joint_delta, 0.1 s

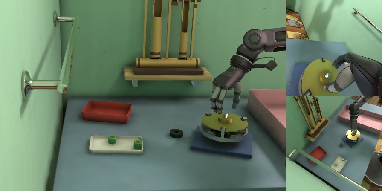R joints 112 77 -122 110 122 -54 -57, 409 -252 916, 0 0 -100, 25 97 0, 51, tips 13 8 105, 19 71 105, 5 71 105, -8 34 55, -18 33 50. Torso joints 613. Base. Camera -119 772 1373, 59 -72 -36, -76 -64 4

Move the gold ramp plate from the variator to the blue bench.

R473496494499489526489492t500504500i500498500m500498500r500500499l500500500 B500500500
